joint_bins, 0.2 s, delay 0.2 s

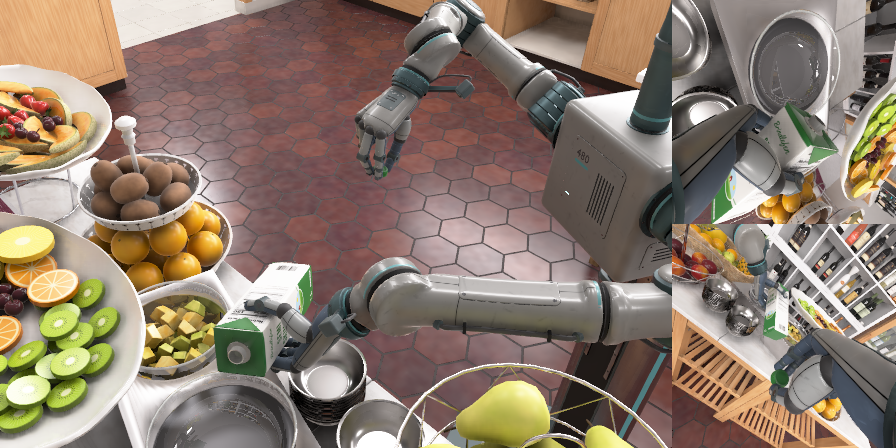R joints 135 58 75 118 76 73 -165, 499 -93 259, 13 5 -99, 87 48 14, 19, tips 15 29 122, 24 63 123, 6 64 122, -8 29 64, -17 31 56. L joints 114 41 64 72 105 41 -38, 771 157 204, 73 -68 -6, -14 -23 96, 61, tips 15 -13 123, 21 -90 123, 4 -89 124, -13 -89 120, -28 -92 103. Torso joints 791. Camera 824 726 833, -22 -75 -62, -96 29 0

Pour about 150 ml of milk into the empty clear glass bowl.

128 128 128 128 128 128 128 12 128 128 128 128 128 128 128 128 128 128 128 128 128 128 128 123 128 134 122 137 133 121 126 128 128 128 128 128 128 128 128 128 128 128 128 128 128 128 128
